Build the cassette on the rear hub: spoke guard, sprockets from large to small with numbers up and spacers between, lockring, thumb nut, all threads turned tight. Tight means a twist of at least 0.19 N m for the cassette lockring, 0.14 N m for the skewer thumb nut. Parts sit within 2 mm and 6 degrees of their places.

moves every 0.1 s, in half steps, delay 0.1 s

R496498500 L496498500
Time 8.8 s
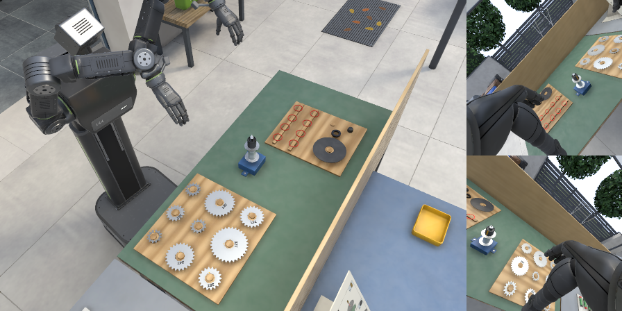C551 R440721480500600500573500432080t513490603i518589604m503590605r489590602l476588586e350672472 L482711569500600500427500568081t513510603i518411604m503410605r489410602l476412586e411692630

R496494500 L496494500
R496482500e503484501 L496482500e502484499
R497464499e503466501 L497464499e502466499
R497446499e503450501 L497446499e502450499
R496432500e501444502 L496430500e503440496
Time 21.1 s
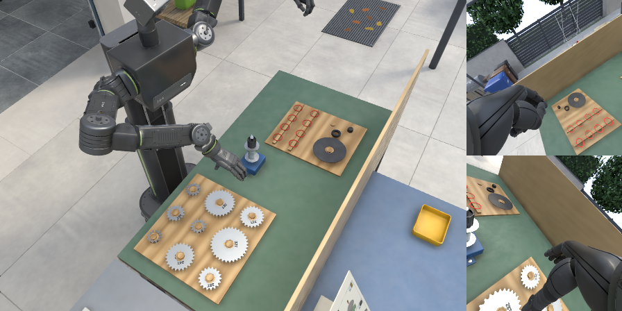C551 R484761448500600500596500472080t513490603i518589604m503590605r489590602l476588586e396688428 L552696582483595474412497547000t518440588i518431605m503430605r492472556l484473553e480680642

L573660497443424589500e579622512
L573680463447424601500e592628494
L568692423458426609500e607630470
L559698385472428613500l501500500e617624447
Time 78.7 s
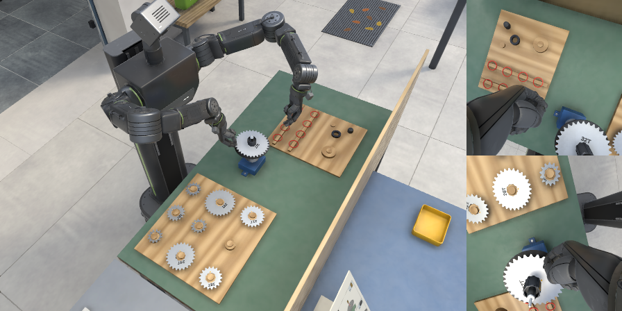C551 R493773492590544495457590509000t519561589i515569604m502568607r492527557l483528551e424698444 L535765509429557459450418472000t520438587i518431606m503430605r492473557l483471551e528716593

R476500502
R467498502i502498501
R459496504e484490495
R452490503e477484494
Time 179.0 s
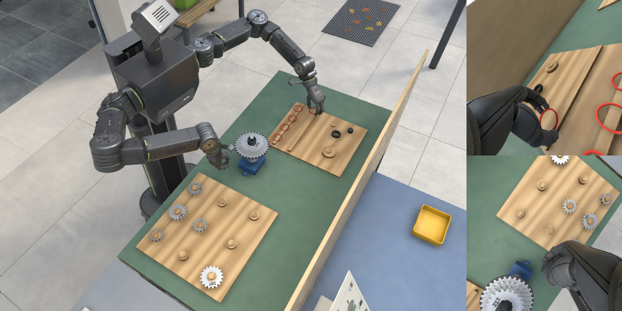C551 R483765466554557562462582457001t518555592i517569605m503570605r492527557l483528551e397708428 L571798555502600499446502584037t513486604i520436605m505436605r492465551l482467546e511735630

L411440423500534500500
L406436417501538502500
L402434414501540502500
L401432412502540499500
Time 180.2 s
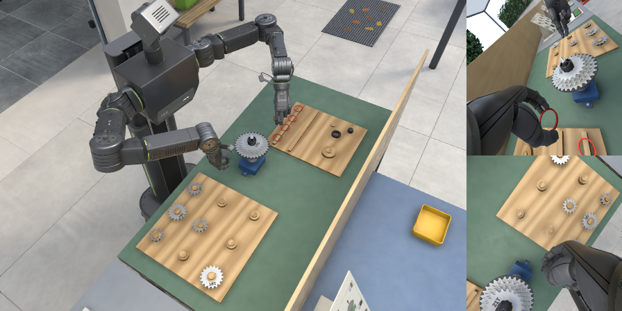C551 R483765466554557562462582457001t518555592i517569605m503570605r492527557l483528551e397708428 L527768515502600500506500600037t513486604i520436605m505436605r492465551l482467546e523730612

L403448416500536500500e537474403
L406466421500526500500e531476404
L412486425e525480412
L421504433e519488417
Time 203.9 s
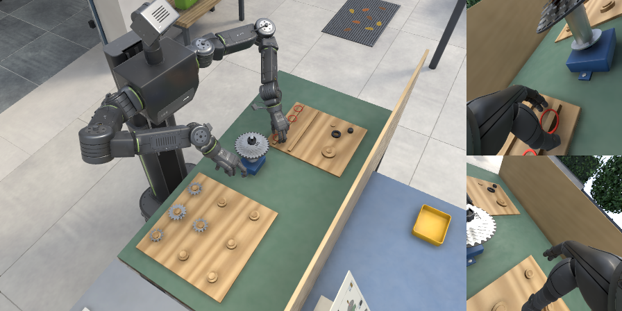C551 R484762448500600500596500472080t513491604i520587605m505587605r492534555l482533550e391701430 L532808526501600498455502589049t512492604i520430605m505430605r492466555l482467550e518740620

hold
hold
Lt500497500i500503500m500503500
Lt500495500i500505500m500505500
Lt500495500i500505500m500505500
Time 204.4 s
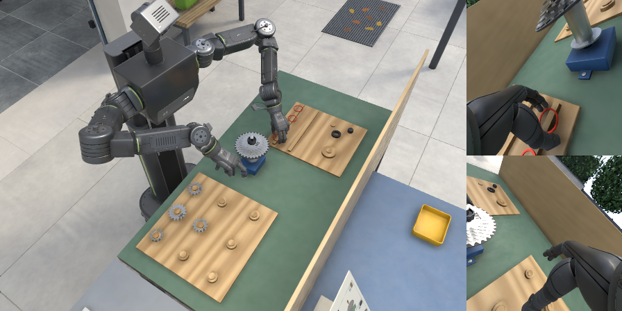C551 R484762448500600500596500472080t513491604i520587605m505587605r492534555l482533550e391701430 L532808527501600498455502589044t512490604i520433605m505433605r492466555l482467550e518740620

Lt500495500i500504500m500504500
Lt500497500i500501500m500502500
Lt500496500i500502500m500502500r500500498l500500499
Lt500496500i500503500l500500498
Lt500495499m500503499r500500497
Li500503500m500504499l500500498
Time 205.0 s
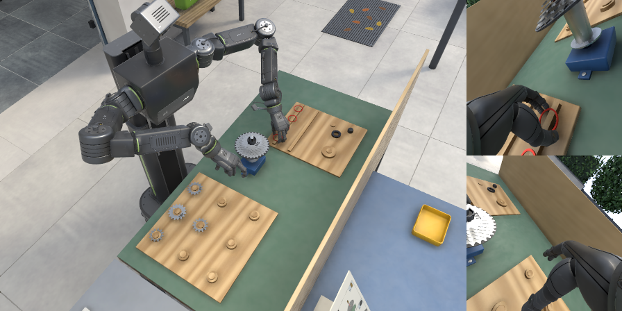C551 R484762448500600500596500472080t513491604i520587605m505587605r492534555l482533550e391701430 L532808527501600498455502589037t512486605i520436605m505436606r492466554l482467548e518740620

hold
L498496501r500499499
L498486501t501495500
L498474501
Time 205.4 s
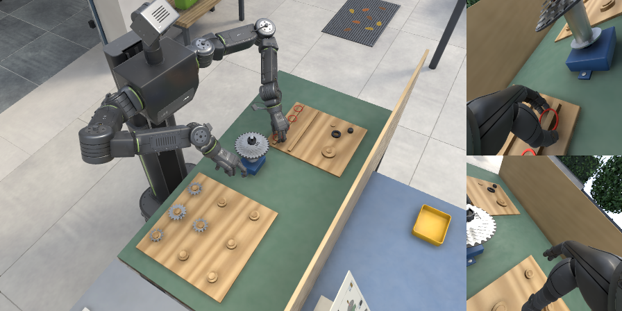C551 R484762448500600500596500472080t513491604i520587605m505587605r492534555l482533550e391701430 L532808527501600498455502589037t512486604i520437606m505437605r492466552l482467547e518740620

L497466499
L497464499m500502500
L497472499t500496500
Lt500497500i499501500m500501500
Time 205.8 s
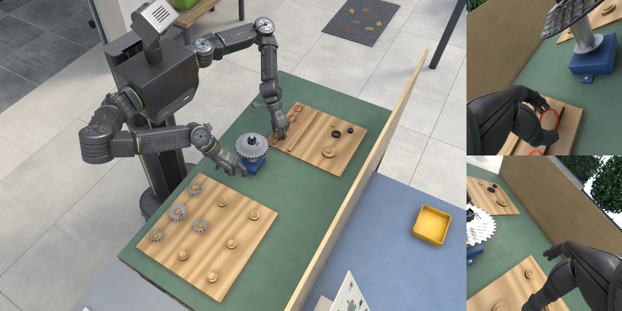C551 R484762448500600500596500472080t513491604i520587605m505587605r492534555l482533550e391701430 L532803527501600498455502589037t513486605i520437606m505437605r492465551l482467547e518739621

Lt500498500r500500501l500500501
hold
Lr500500502
Ll500500501
L497496499
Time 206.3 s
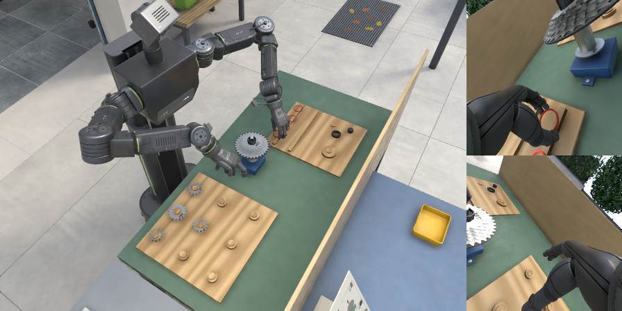C551 R484762448500600500596500472080t513491604i520587605m505587605r492534555l482533550e391701430 L532802526501600498455502589038t513487605i520437606m505437606r492466553l482467548e518738621

L493484495500504500500t499498500l500500501
L485470485500508500500e509488491
L474446473500516500500
L464422463501522502500
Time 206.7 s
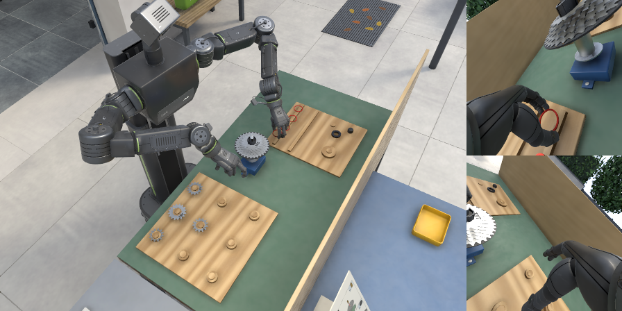C551 R484762448500600500596500472080t513491604i520587605m505587605r492534555l482533550e391701430 L531798525501600498458502591038t512487605i520437606m505437606r492466554l482467549e518737620

L454402452501528502500
L448388446502532504500
L444380442502536504500
L443378440502538504500r500501501
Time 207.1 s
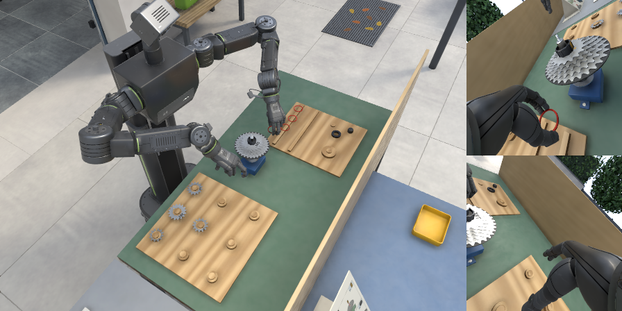C551 R484762448500600500596500472080t513491604i520587605m505587605r492534555l482533550e391701430 L523782516499600499473501596038t512487605i520437606m505437606r492466554l482467549e522734615

L440380439500538504500
L438388435500536504500e530456420
L434416431499528503500t501498500
L431448426501518502500
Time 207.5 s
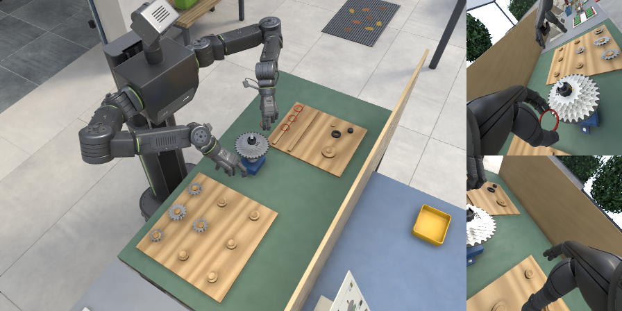C551 R484762448500600500596500472080t513491604i520587605m505587605r492534555l482533550e391701430 L514764506497600499492500600038t512487605i520437606m505437606r492466555l482467549e527728603

L433482429
L441506436
L456524456498502501500
L472536472
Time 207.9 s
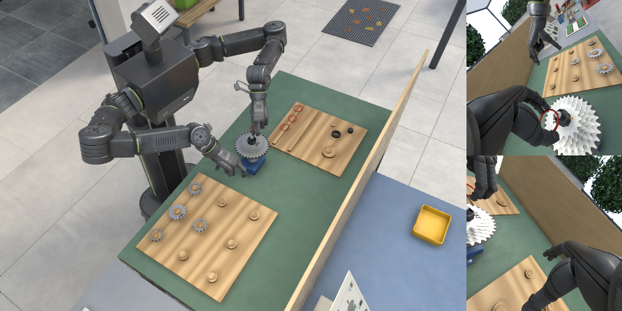C551 R484762448500600500596500472080t513491604i520587605m505587605r492534555l482533550e391701430 L505763496497600500496500600038t513487605i520437606m505437606r492466555l482467549e530726590

L484540488
L494540497
L497528499
L498516501
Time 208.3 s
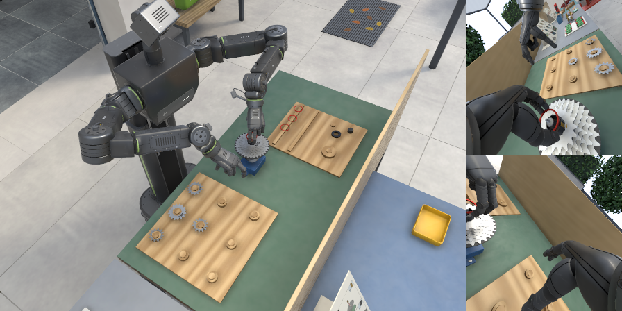C551 R484762448500600500596500472080t513491604i520587605m505587605r492534555l482533550e391701430 L503770494497600500497500600038t513487605i520437606m505437606r492466555l482467549e531728588

hold
hold
hold
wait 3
L498502505491500500500
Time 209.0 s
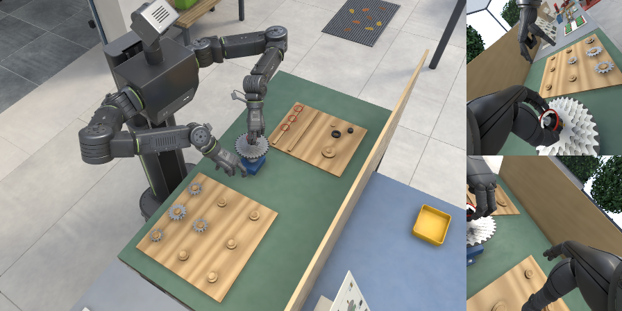C551 R484762448500600500596500472080t513491604i520587605m505587605r492534555l482533550e391701430 L503770494497600499497500600038t513487605i520437606m505437606r492466555l482467549e531729588

L498504508481500499500
L498506513474500498500
L498506513474500498500
L498506510481500499500
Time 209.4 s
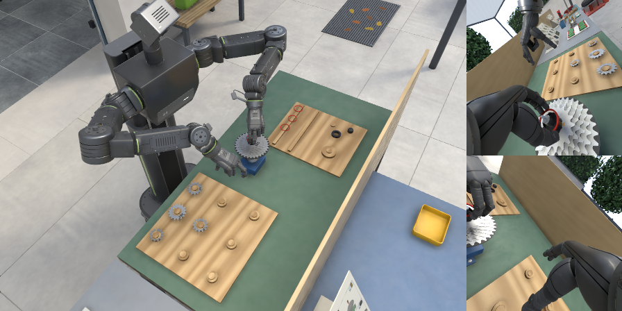C551 R484762448500600500596500472080t513491604i520587605m505587605r492534555l482533550e391701430 L503771495497599488497512599038t513487605i520437606m505437606r492466555l482467549e530732594

L498506505488500499500
L498504501
L498502496
L497500495
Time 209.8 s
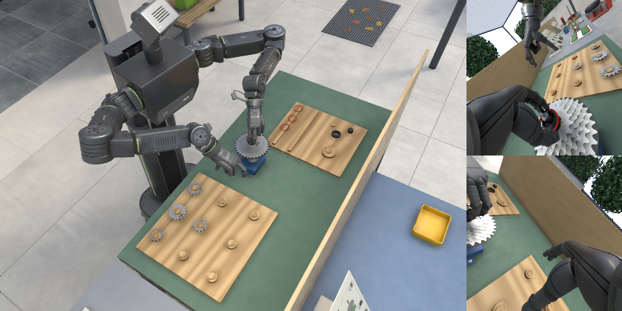C551 R484762448500600500596500472080t513491604i520587605m505587605r492534555l482533550e391701430 L504772495498599483497517599038t513487605i520437606m505437606r492466555l482467549e529733596

L497500495
L497500495509500500500
L497502495516500500500
L499502494523500501500
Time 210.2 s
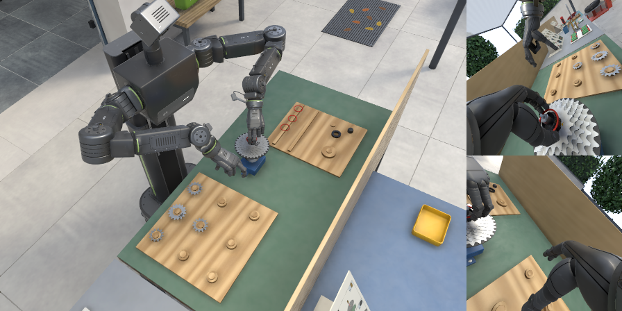C551 R484762448500600500596500472080t513491604i520587605m505587605r492534555l482533550e391701430 L503773494497599488497512599038t513487605i519437606m505437606r492466555l482467549e530732594

L498504496525500500500e507480458
L497502499519500501500i501501500
hold
L499500503504500500500
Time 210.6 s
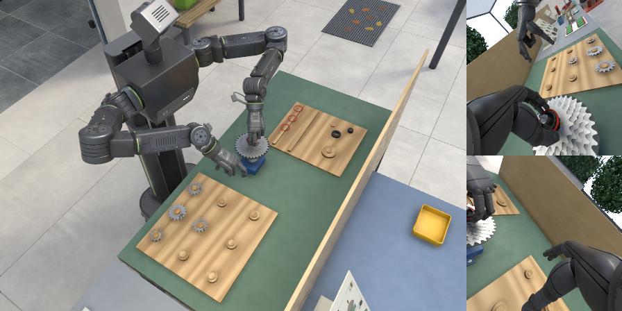C551 R484762448500600500596500472080t513491604i520587605m505587605r492534555l482533550e391700430 L503773494497600498497502600038t513488605i520437606m505437605r492466555l482467549e530730589

hold
hold
hold
hold
L498502501
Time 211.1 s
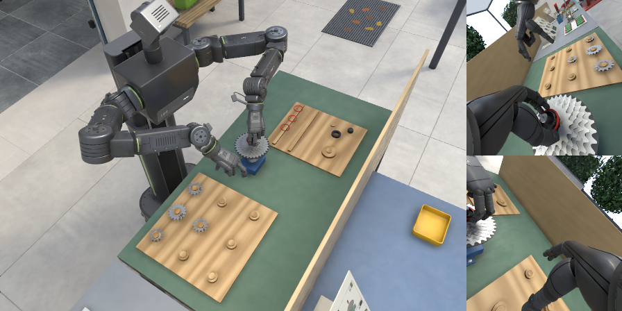C551 R484762448500600500596500472080t513491604i520587605m505587605r492534555l482533550e391700430 L504773494497600498497501600038t513487605i521437606m505437606r492466555l482467549e531730589

L498504501
L496508502
Ll501500501
hold
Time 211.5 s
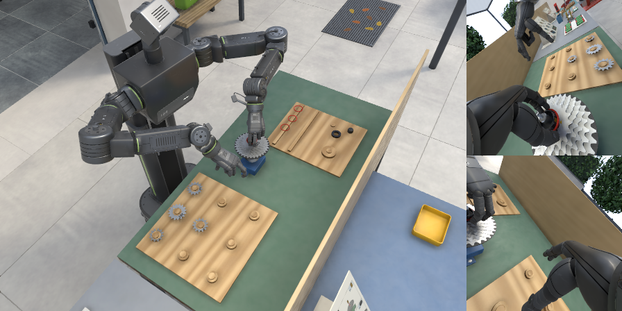C551 R484762448500600500596500472080t513491604i520587605m505587605r492534555l482533550e391700430 L503774494497600498497502600038t513487605i521437606m505437606r492466555l482467549e531730589

hold
hold
R487508498t500504500i500498500m500497500 Li499500500
R472518494500502500500t500505501i500499500m500498500 Lt500499500i499500500m500501500
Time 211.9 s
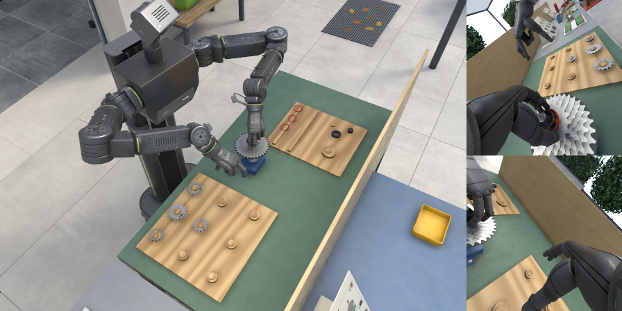C551 R483762448500600500596500472079t513494604i520586605m505586605r492534555l482533550e391700430 L503774494497600498497502600038t513487605i520437606m505437606r492466555l483467550e531730589

R451534490t500507502i500498501m500497501r500500498l500500499 Lt500501500i500499500m500499500
R433548486500504500500t500502500m500499500r500501500l500499500 L498496501t500502500i501499500
R415562482500506500500t500499500i500498500m500499500r500500501 L498486501t500503500i501498500m500498500
R401572480499506498500r500500501l500500501e406572482 L498470501t500503500i500497500m500497500
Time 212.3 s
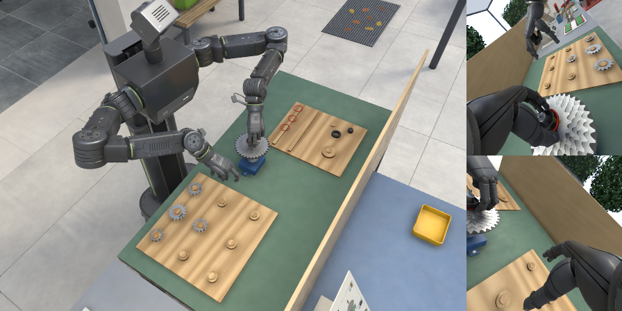C551 R475769446501600500596499471074t513497605i520584606m505584605r492534555l482533550e383705428 L503774494497600498497502600041t513489605i521435606m505435606r492466555l483467550e531730589

R393580478499508498500e395586486 L498448501t500505500i500493500m500494500e499476498
R390582477e385600493 L500432504t500502500i499495500
R390582477500508500500e382596504 L514432518r500500501
R388582478500508500500e376594519 L532442535
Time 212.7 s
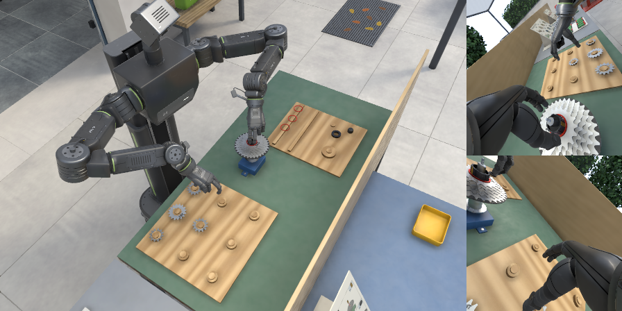C551 R458782442502600499594498467076t513495605i520584605m505584605r492534556l482533550e365720426 L504765495497600498497502600050t513492605i520430606m505430606r492467555l483467550e530726590

R388582478500508500500e375584533 L558462557501502497500
R391580479500508500500e381574545 L577480577501504497500
R398576480 L591494590
R408568481500506500500 L596500594501504497500
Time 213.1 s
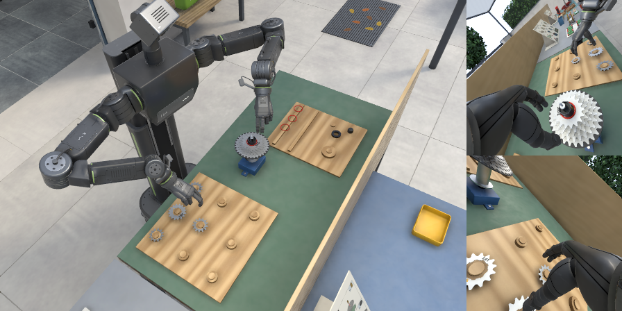C551 R441795438502600500593498463076t513495605i520584605m505584605r492534556l482533550e346732432 L515761505498600498498502600050t513492605i520430606m505429606r492467556l483467550e527727602

R426556485 L597502596503504496500
R442542490498504501500 L598502595
R465524494 L591502590
L581502579503502496500
